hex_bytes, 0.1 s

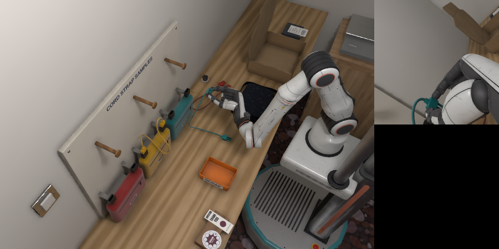R 116 1112 995, -88 -1 47, 47 -2 88, 10, tips 22 45 176, 22 87 179, 9 64 89, -14 61 80, -31 59 72. Camera 1368, 0 81 59, 100 0 0

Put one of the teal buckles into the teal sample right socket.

7DC80480B800800800FFF800800800800800800800800800800800800800800800
